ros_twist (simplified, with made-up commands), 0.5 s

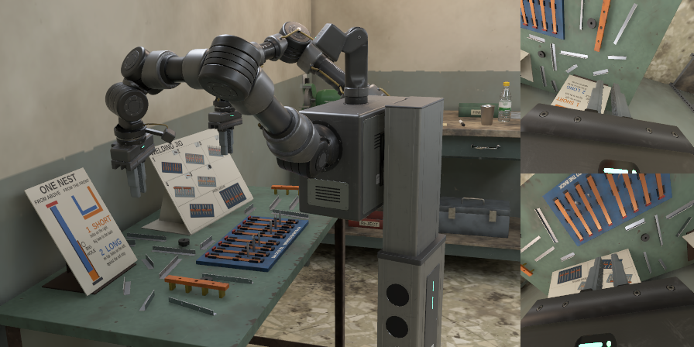R 454 45 267, 0 0 -100, 0 100 0, 16. L 333 550 286, 10 -16 -98, -23 96 -18, 16. Base. Camera -644 1525 655, 54 -81 -24, -84 -55 -3

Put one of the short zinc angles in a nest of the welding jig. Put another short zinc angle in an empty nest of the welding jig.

right_twist: {linear: {x: 0.000, y: 0.001, z: 0.000}, angular: {x: 0.00, y: 0.00, z: 0.00}}
right_gripper: {position: 0.016}
left_twist: {linear: {x: -0.025, y: -0.023, z: -0.132}, angular: {x: -0.45, y: -0.06, z: 0.24}}
left_gripper: {position: 0.016}
cmd_vel: {linear: {x: 0.000, y: 0.000}, angular: {z: 0.000}}
